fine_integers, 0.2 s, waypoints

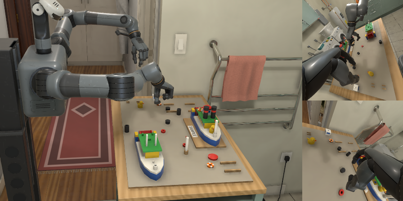R 585 30 1014, 2 -1 -100, 78 62 1, 22, tips 17 20 108, 26 73 109, 6 44 75, -13 40 67. L 499 298 1131, -2 0 -100, -50 87 1, 19, tips 16 -22 124, 26 -71 125, 6 -44 75, -13 -40 66. Base. Camera 251 -1405 1711, 17 89 -42, 98 -17 4
58494,3009,101438,13588,28126,31,2219,1696,1953,10770,2635,7288,10876,560,4357,7459,-1312,4034,6653,49857,29818,113095,8114,-30188,-57,1938,1642,-2151,12353,2571,-7111,12521,560,-4367,7472,-1313,-4048,6645,0,0,0

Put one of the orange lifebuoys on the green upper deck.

58470,3026,101461,13585,28116,28,2252,1660,1980,10792,2624,7346,10903,560,4358,7471,-1314,4033,6645,49823,29833,113089,8111,-30191,-55,1961,1622,-2076,12377,2543,-7117,12518,560,-4382,7520,-1319,-4047,6654,2,0,1009
